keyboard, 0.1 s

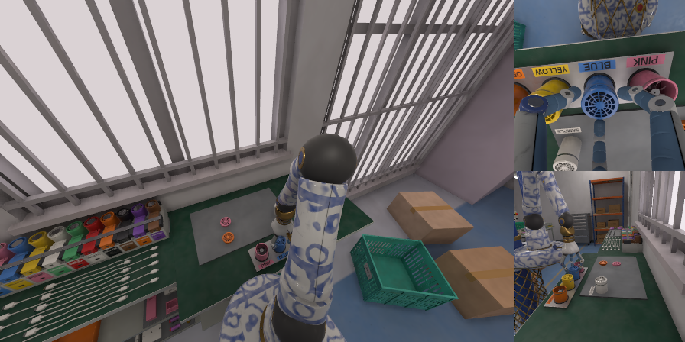R 105 720 397, 0 100 0, -98 0 20, 59, tips 0 -38 147, 32 19 147, -32 19 147. Base. Camera 1549, 0 63 77, 100 0 0

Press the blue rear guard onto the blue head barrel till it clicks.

> r4
